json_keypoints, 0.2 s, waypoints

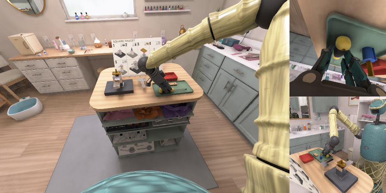R 702 -200 41, 5 -64 -77, 100 8 0, 32. Base. Camera 132 -34 463, 76 -2 -65, -4 -100 -2
{"arm": {"points": [695.6, -123.7, 133.3, 675.7, -202.3, 41.1, 727.9, -197.9, 41.0]}, "base": [0.0, 0.0, 0.000]}

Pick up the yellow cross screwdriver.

{"arm": {"points": [694.9, -123.9, 133.8, 691.3, -201.1, 41.5, 711.3, -199.4, 41.4]}, "base": [-0.1, 0.0, 0.000]}
